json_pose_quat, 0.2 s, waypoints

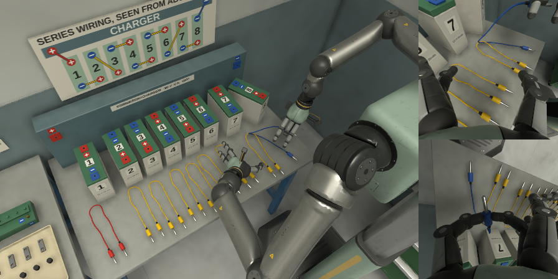R 397 6 899, -6 26 -96, -37 89 26, 9, tips 0 -16 128, 23 78 145, 0 11 130, -23 79 144. L 398 219 869, 48 -70 -53, -85 -53 -7, 116, tips 0 68 145, 23 -103 129, 0 -66 147, -23 -103 129. Base. Camera -62 697 1918, 48 -31 -82, -52 -86 2
{"right": {"position": [0.397, 0.006, 0.899], "rotation": [0.006, 0.192, -0.972, -0.134], "gripper": 0.009, "thumb": [0.000, -0.016, 0.128], "index": [0.023, 0.078, 0.145], "middle": [0.000, 0.011, 0.130], "ring": [-0.023, 0.079, 0.144]}, "left": {"position": [0.398, 0.219, 0.869], "rotation": [0.209, 0.756, -0.439, 0.437], "gripper": 0.116, "thumb": [0.000, 0.068, 0.145], "index": [0.023, -0.103, 0.129], "middle": [0.000, -0.066, 0.147], "ring": [-0.023, -0.103, 0.129]}, "base": [0.000, 0.000, 0.000]}

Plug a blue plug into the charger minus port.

{"right": {"position": [0.403, 0.028, 0.937], "rotation": [0.003, 0.166, -0.975, -0.151], "gripper": 0.000, "thumb": [0.000, -0.008, 0.124], "middle": [0.000, -0.003, 0.123], "ring": [-0.023, 0.078, 0.145]}, "left": {"position": [0.388, 0.181, 0.857], "rotation": [0.187, 0.778, -0.399, 0.447], "gripper": 0.098, "thumb": [0.000, 0.059, 0.145], "index": [0.023, -0.102, 0.129], "middle": [0.000, -0.055, 0.147], "ring": [-0.023, -0.102, 0.129]}}
